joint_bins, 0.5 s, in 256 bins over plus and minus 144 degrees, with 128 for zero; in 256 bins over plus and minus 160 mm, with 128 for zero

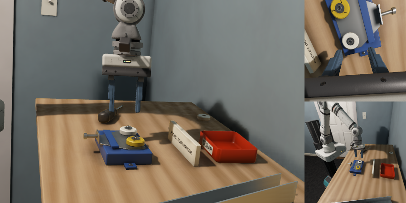R joints -5 21 112 -10 45 89, 549 12 92, 6 -12 -99, -98 -22 -4, 50. Torso joints 487. Base. Camera 718 -920 344, -11 96 -24, 99 14 10

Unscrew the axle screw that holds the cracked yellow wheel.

135 132 121 134 133 163 115 128 128 128 128
